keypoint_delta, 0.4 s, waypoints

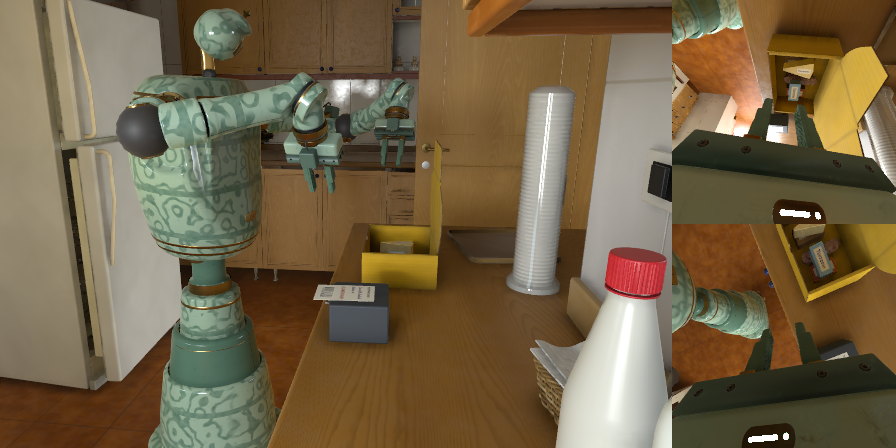R -30 193 1069, 14 88 45, 95 0 -31, 32. L 155 188 1418, -14 88 -45, 95 0 -31, 32. Base. Camera 451, 0 25 97, 100 0 0

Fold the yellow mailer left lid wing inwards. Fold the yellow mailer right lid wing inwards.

R501500500 L501500500 B522453585
